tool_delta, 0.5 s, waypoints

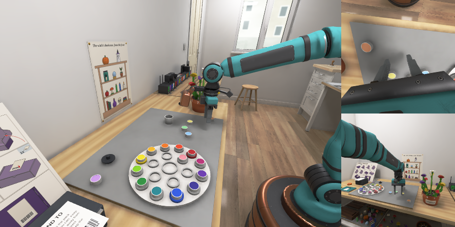R 189 347 705, 0 100 -1, -1 -1 -100, 46. Camera 417, 1 42 91, 100 -2 0

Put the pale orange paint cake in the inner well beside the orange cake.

R546413508501500497500
